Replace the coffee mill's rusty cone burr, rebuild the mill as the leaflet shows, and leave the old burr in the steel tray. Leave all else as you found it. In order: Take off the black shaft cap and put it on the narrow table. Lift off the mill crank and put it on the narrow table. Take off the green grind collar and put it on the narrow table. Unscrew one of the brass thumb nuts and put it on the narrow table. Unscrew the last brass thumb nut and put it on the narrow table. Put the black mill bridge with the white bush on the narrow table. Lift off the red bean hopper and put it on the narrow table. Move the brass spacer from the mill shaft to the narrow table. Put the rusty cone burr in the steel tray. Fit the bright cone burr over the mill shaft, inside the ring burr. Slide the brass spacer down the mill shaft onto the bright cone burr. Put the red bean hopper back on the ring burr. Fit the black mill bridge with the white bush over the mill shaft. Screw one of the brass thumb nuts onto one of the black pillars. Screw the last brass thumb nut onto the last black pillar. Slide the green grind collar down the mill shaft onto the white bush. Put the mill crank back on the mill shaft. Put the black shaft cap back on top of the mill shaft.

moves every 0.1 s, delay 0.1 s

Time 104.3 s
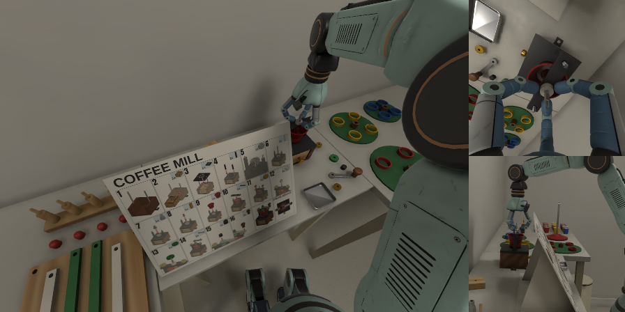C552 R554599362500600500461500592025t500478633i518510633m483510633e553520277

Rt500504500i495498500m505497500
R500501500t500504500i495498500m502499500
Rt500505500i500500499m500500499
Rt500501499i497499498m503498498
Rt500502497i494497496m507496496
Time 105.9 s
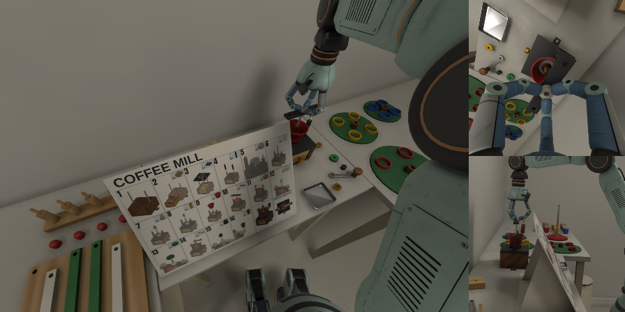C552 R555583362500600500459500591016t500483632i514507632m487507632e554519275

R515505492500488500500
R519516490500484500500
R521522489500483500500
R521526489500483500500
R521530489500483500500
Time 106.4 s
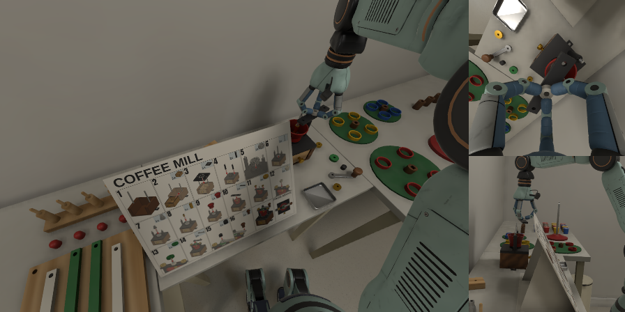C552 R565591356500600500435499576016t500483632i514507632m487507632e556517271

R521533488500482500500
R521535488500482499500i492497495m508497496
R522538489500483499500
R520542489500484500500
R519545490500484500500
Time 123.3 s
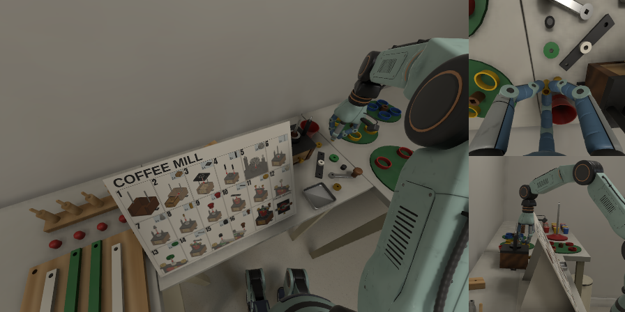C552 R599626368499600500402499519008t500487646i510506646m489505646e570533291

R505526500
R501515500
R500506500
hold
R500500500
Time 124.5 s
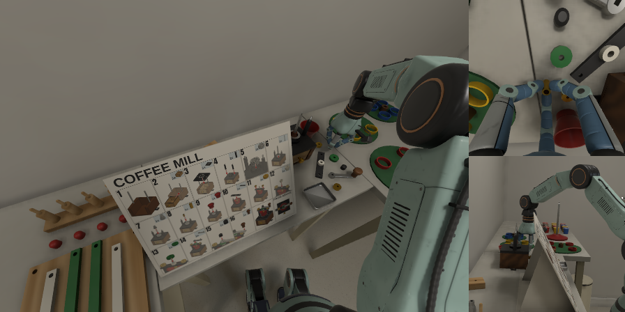C552 R599632368500600500402500519013t500484646i512507646m487507646e571535293

R498480500t500494500m494504500
R494467499i505503500
R489458499
R483454499
R479455498500499500500
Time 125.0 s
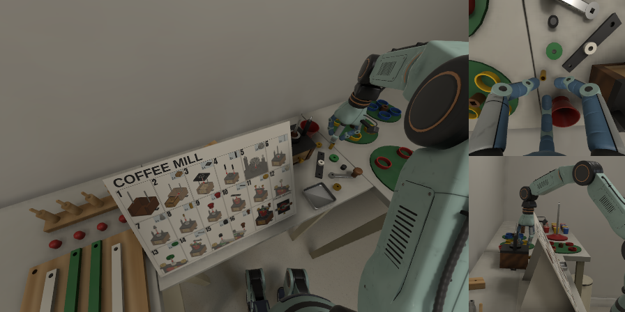C552 R596616367500600500402500519029t500478646i520511646m481511646e568529287

R474457497
R471460496499498500500
R468462497
R465465496500498500500
R462469495500498501500
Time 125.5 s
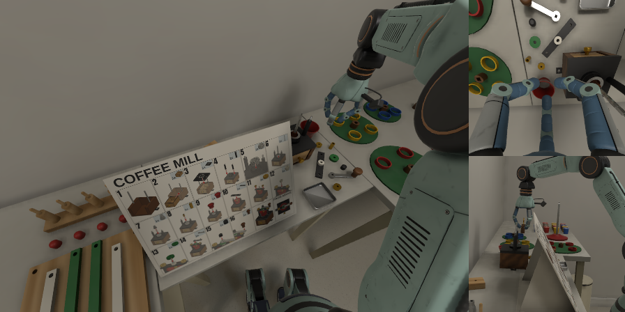C552 R578592365501600500401501516029t500478646i520511646m480511646e560523280

R459473495500498501500
R457481496500498500500
R459493495499498500500
R468510496
R480527497500499501500
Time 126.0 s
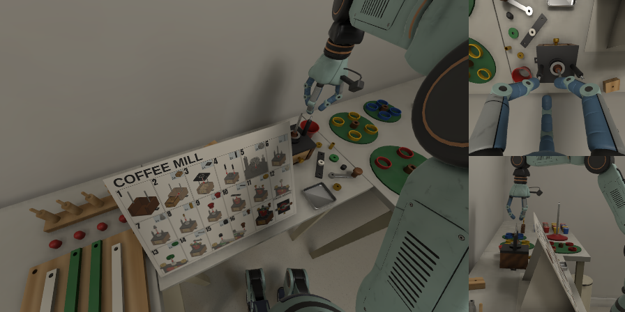C552 R558584363501600500401501513029t500478646i520511646m480511646e554520276

R490542499
R497548499
R500539500
R501524500
R501511499
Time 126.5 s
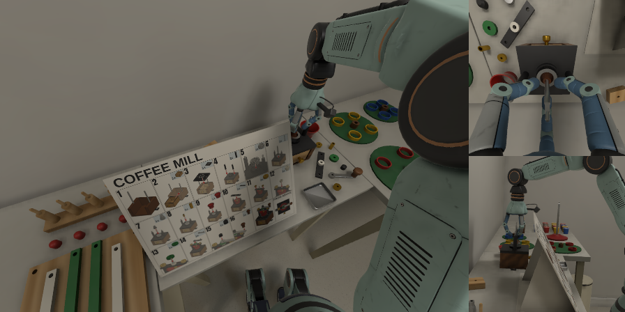C552 R554606362500600500401500512029t500478646i520511646m480511646e553521278

R500504500
R500501500
hold
hold
R500502499t500504500i496498500m503498500
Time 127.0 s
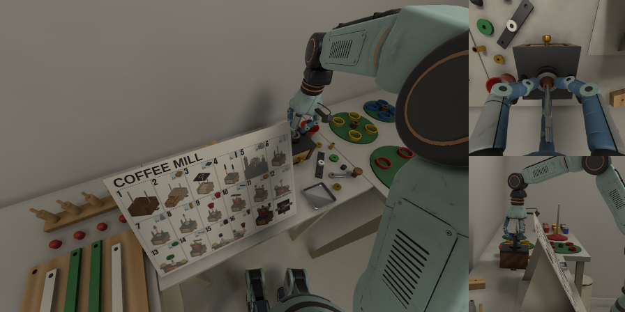C552 R554607362500600500401500512029t500478646i520511646m480511646e553521278

R500504499
R500504500t500504500
R500504500t500504500i496498500m503498500
Rt500504500i496498500m503498500
Rt500504500i496498500m503498500
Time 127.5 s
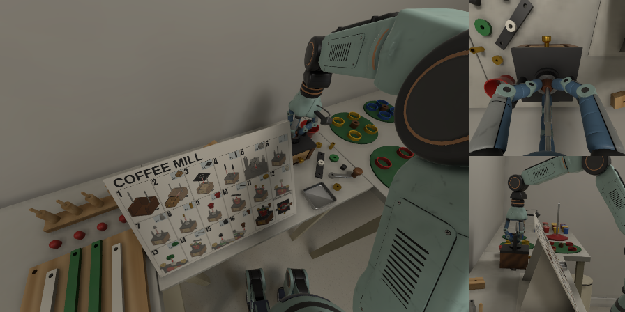C552 R554609362500600500401500512016t500485646i514508646m485508646e553521279

Rt500504500i496498500m504498500
Rt500504500i496498500
Rt500499500i501500500m501500500
Rt500503498i495497497m504498498
R500500500t500507496i490494494m510495495
R500499500t500511495i486492492m513493493
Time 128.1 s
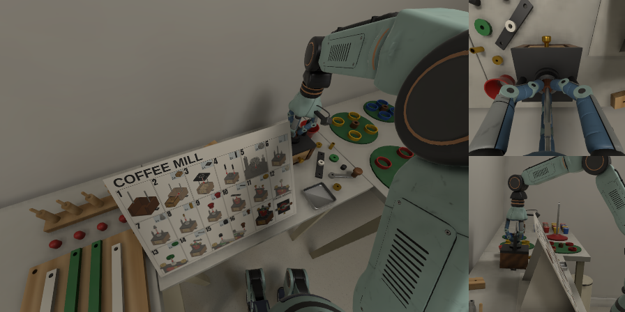C552 R554609362500600500401500512011t500487646i512507646m487507646e553521279

R500498500m512493493
R500497500
Rt500509496i487492492
R500498500
R500498500
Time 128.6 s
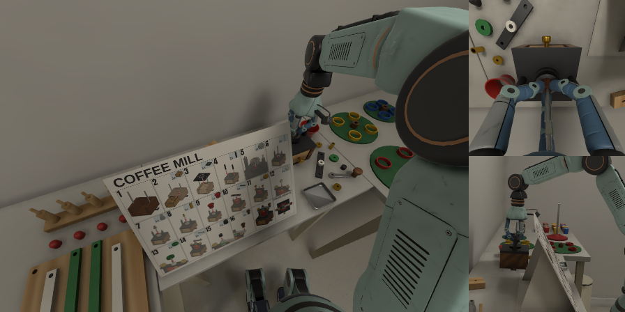C552 R554608362500600500401500512010t500488646i512507646m488506646e553521278

R500498500
R500498500
R500498500
R500498500
R500498500
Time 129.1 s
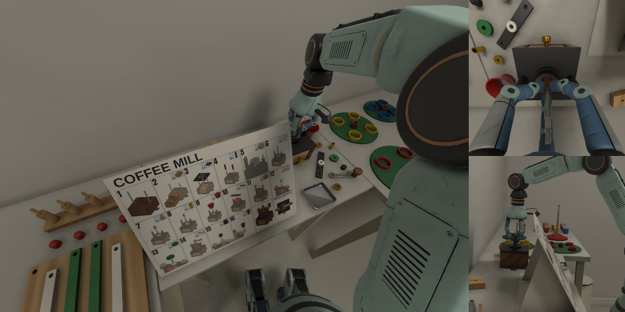C552 R554607362500600500401500512010t500488646i511507646m488506646e553521278

R500498500
R500498500
R500498500
R500498500
hold
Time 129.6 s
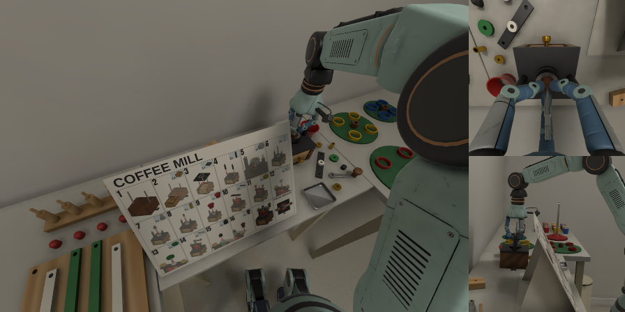C552 R554606362500600500401500512010t500488646i511507646m488506646e553521278

R500498500
hold
R500498500
hold
R500498500
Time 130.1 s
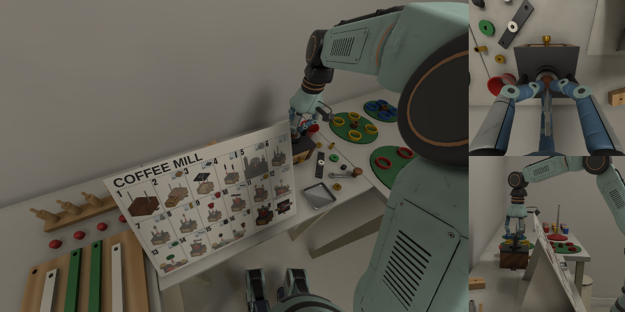C552 R554605362500600500401500512010t500488646i511507646m488506646e553521278

hold
R500498500
R500498500
R500498500
R500498500t500509495m512495494
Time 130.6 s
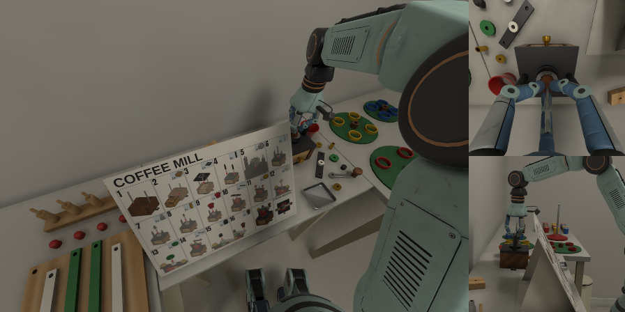C552 R554604362500600500401500512010t500488646i511507646m488506646e553521278

hold
R500498500
hold
R500498500
hold
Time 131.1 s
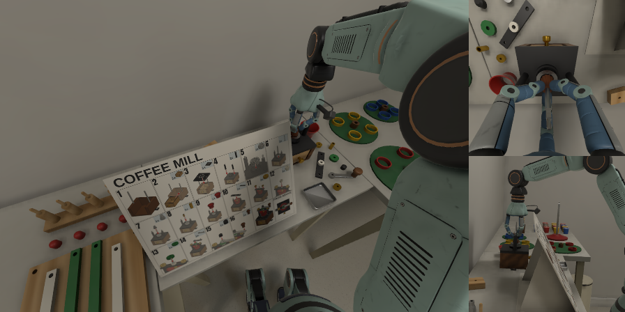C552 R554604362500600500401500512010t500488646i512507646m488507646e553521277

R500498500
R500498500
R500498500
R500498500
hold
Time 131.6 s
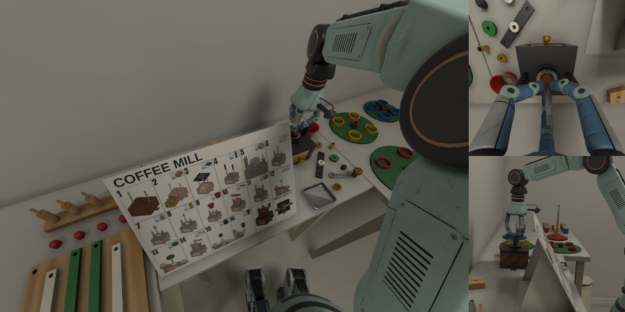C552 R554603362500600500401500512010t500488646i512507646m488507646e553521277

R500498500
hold
R500498500
hold
R500498500
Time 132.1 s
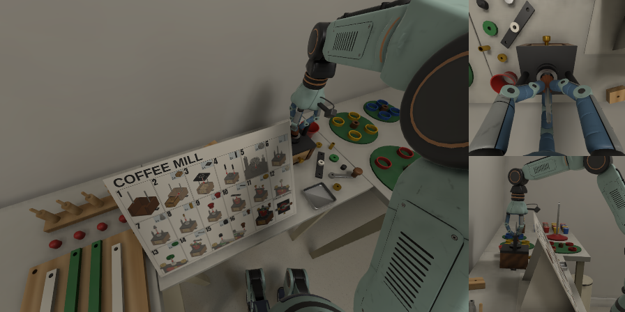C552 R554602362500600500401500512010t500488646i512507646m488507646e553520277

hold
R500498500
hold
R500498500
hold
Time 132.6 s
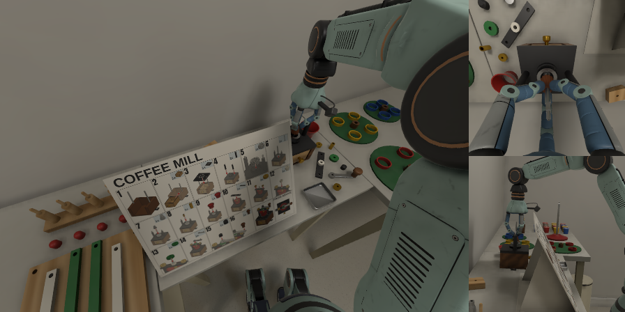C552 R554601362500600500401500512010t500488646i512507646m488507646e553520277

R500498500
hold
R500498500
hold
hold
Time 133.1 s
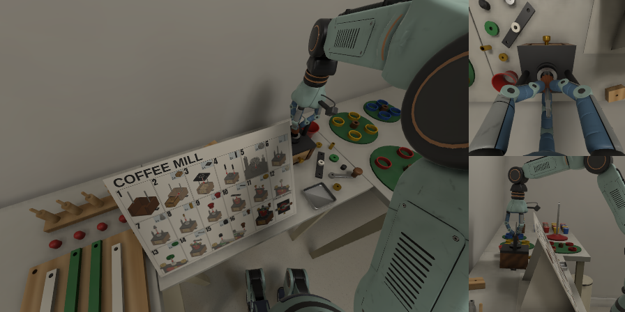C552 R554600362500600500401500512010t500488646i512507646m488507646e553520277

hold
hold
R500499499
hold
R500498500
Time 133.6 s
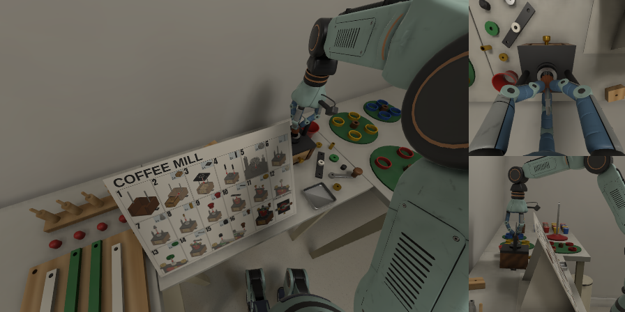C552 R554600362500600500401500512010t500488646i512507646m488507646e553520277

Rt501509496m512493493
R500498500
R500498500
R500498500
R500498500
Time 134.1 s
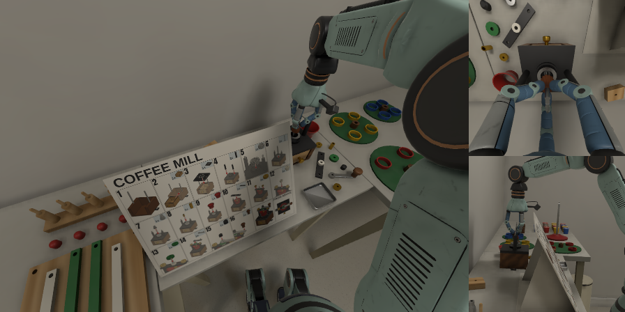C552 R554599362500600500401500512010t500488646i512507646m488506646e553520277

hold
R500498500
R500498500
R500498500
hold
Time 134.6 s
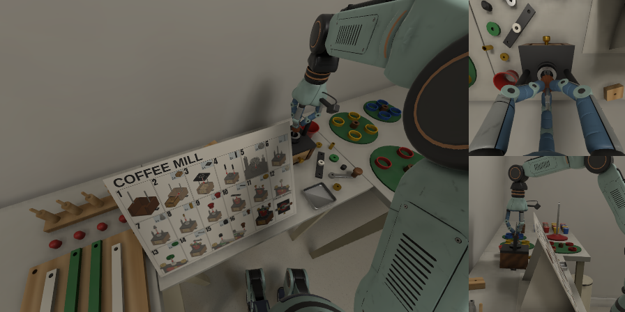C552 R554598362500600500401500512010t500488646i512507646m488506646e553520276

R500498500
hold
R500498500
hold
R500498500
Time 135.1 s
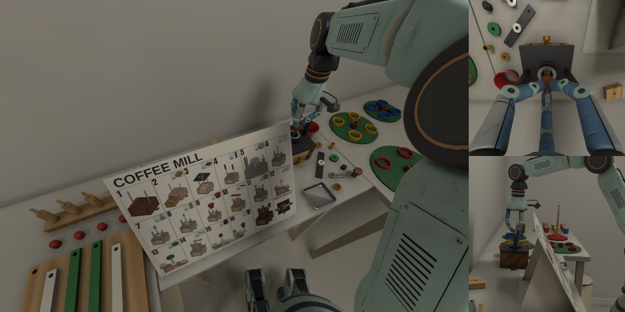C552 R554597362500600500401500512010t500488646i512507646m488506646e553520276

R500498500
R500498500t501509495i488491493m512494493
hold
R500498500
R500498500
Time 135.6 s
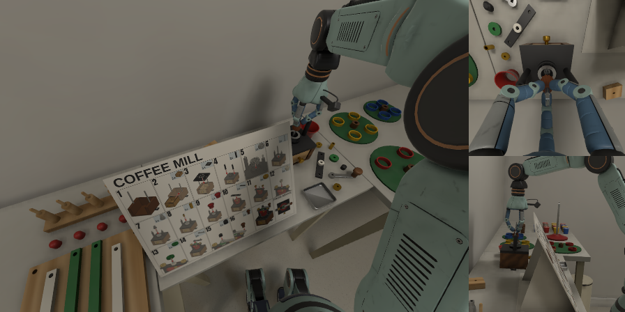C552 R554597362500600500401500512010t500488646i512506646m489506645e553520276

R500498500
R500498500t501509495i486493492m510494494
R500498500
R500498500
R500498500
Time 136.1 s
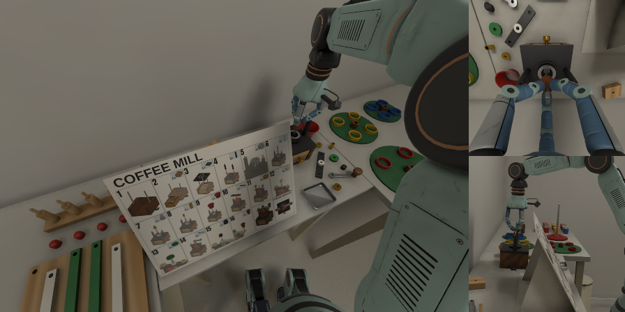C552 R554596362500600500401500512010t500488645i512507646m489506645e553520276

R500498500
hold
R500498500
R500498500
R500498500
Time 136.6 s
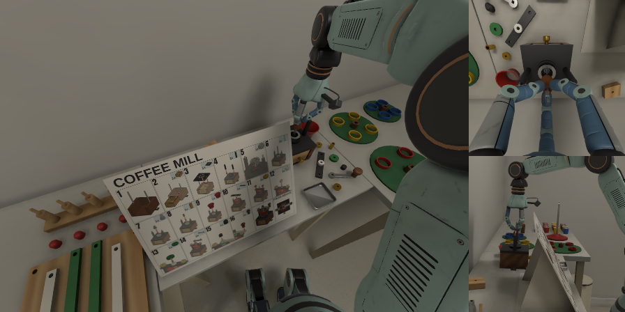C552 R554595362500600500401500512010t500488645i512507646m489506645e553520276

hold
R500498500
R500498500
R500498500t501509496i486492492
hold
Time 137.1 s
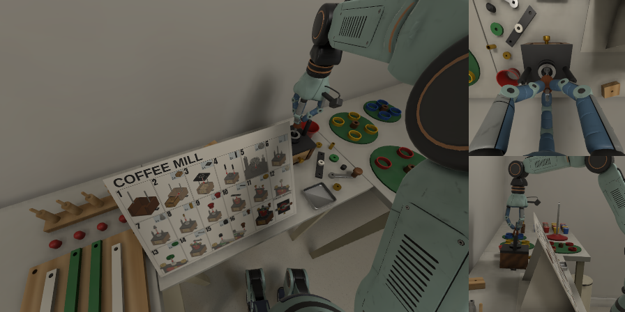C552 R554594362500600500401500512010t500488645i512507646m489506645e553520276

R500498500
hold
R500498500
hold
R500498500t501509495i485492491m510495495
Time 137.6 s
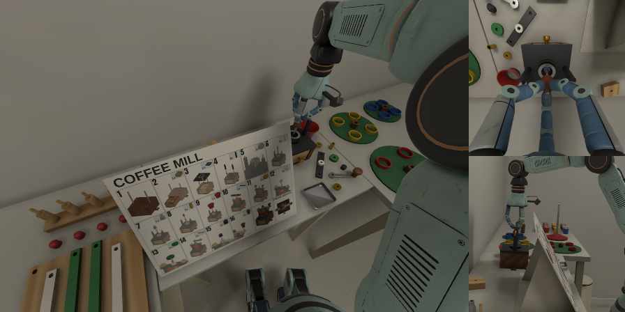C552 R554593362500600500401500512010t500488646i512506646m488506645e553520276

R500498500t501509495
R500498500t501509495
R500498500t501509496
R500498500t501509496
R500498500t501509496
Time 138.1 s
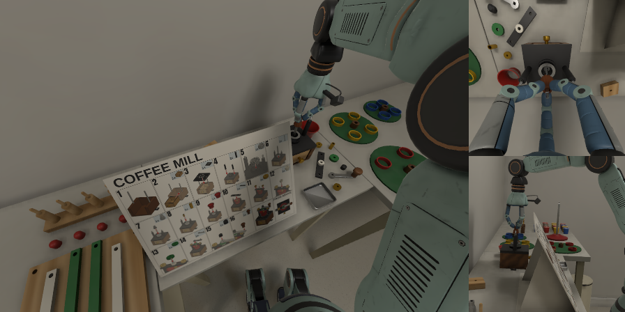C552 R554592362500600500401500512010t500488646i512507646m488506646e553520276

R500498500t501509495
R500498500t501509495
R500498500t501509495
Rt501508496i486491492
R500498500t501508496
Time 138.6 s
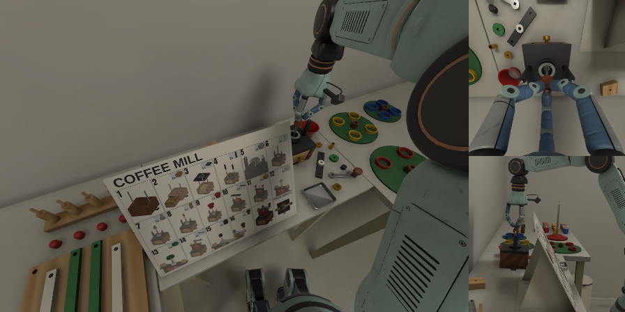C552 R554592362500600500401500512010t500488646i512507646m488506646e553519276

Rt501508496
R500498500t501509496i486492491
Rt501509496
R500498499t501509495
Rt501509495i487492492
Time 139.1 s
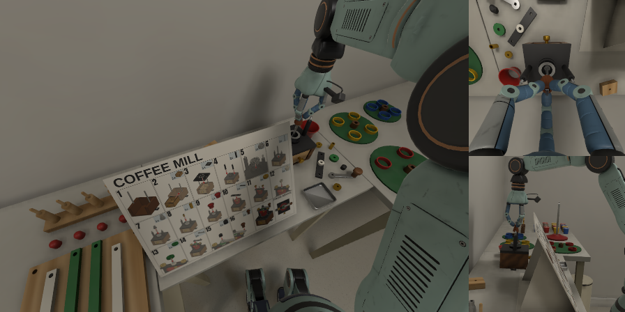C552 R554591362500600500401500512010t500488646i511506646m488506646e553519275

R500498500t501509495
Rt501509496
Rt501509496
Rt501509496
Rt501509496i486492492
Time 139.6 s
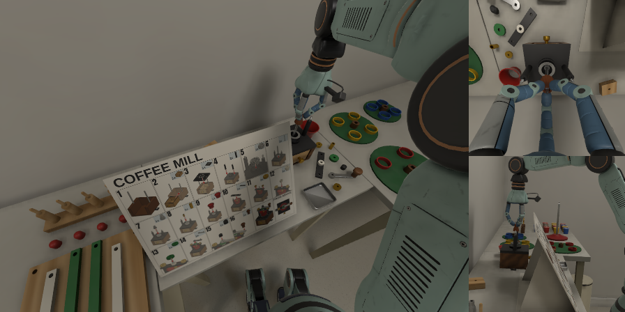C552 R554590362500600500401500512010t500488646i512506646m488506646e553519275

Rt501509496
Rt501509496
Rt501509496
R500499500t501509495
Rt501509495
R500498500t501509495
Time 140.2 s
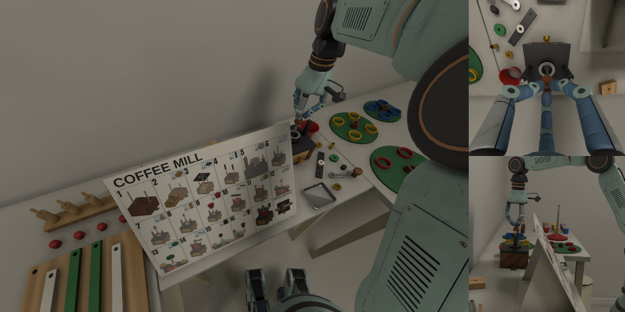C552 R554590362500600500401500512010t500488646i512507646m488506646e553519275

Rt501509496m510496495
R500498500t501509496
R500498500t501509496
R500498500t501509496
R500498500t501509496
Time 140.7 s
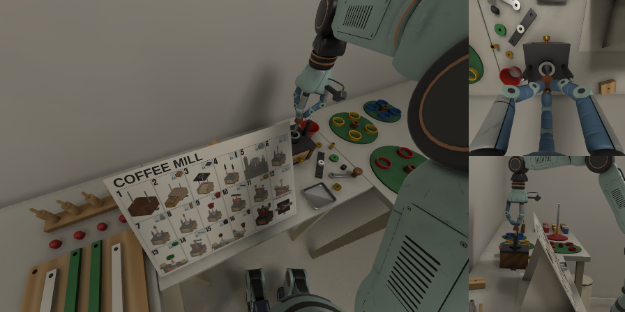C552 R554589362500600500401500512010t500488646i512507646m488507646e553519275

R500498500t501509495
R500498500t501509495
Rt501509495
R500498500t501508495i487492492
Rt501508496
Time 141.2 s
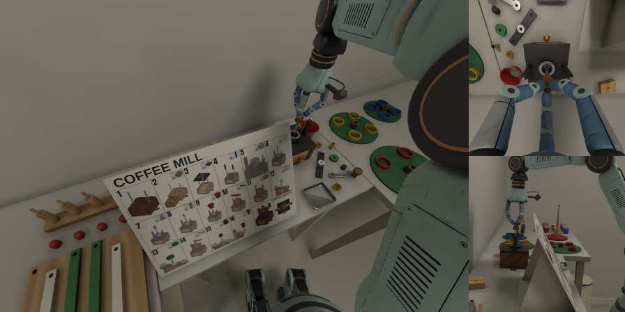C552 R554588362500600500401500512010t500488645i512507646m488507646e553519275

R500498500t501508496i486492492
Rt501509496
R500498500t501509496
Rt501509496
R500498500t501509496
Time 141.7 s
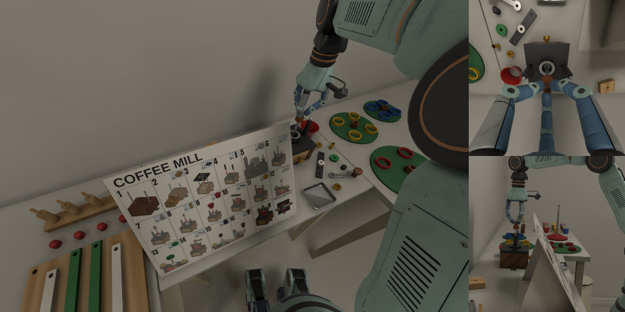C552 R554587362500600500401500512010t500488646i512507646m488507646e553519275

Rt501509496
R500498500t501509496
R500498500t501509496
R500498500t501509495
R500498500t501509495
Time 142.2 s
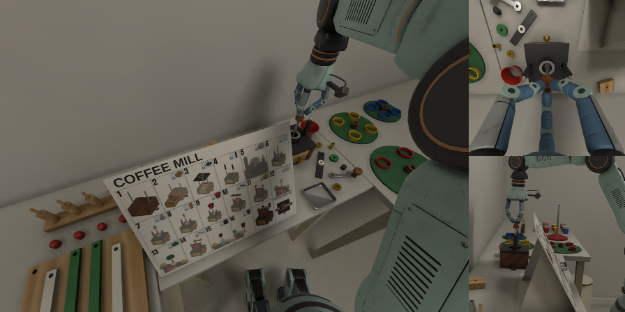C552 R554587362500600500401500512010t500488646i512507646m488507646e553519275

R500498500t501509495
R500498500t501508496
Rt501508496
R500498500t501508496
Rt501508496
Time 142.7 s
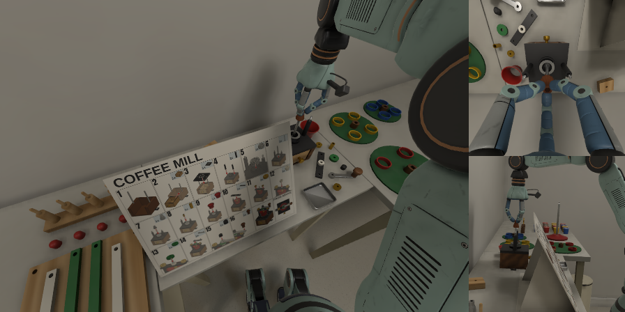C552 R554586362500600500401500512010t500488646i512507646m488507646e553519275

R500498500t501508496
Rt501508496
R500498500t501508496
Rt501508496
R500498499t501508496
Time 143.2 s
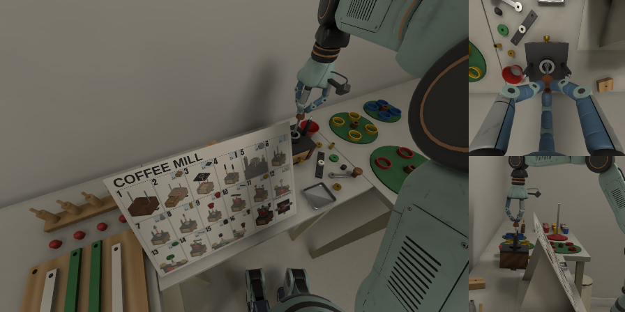C552 R554585362500600500401500512010t500488646i512507646m488507646e553519275

Rt501508496
R500498500t501508496
Rt501508496
R500498500t501508496
R500498500t501508496
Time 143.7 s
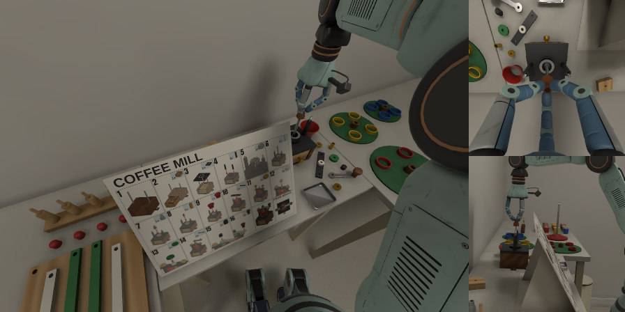C552 R554584362500600500401500512010t500488646i512507646m488507646e553519275

R500498500t501508496
Rt501508496
R500498500t501508496
Rt501508496
R500498500t501508496
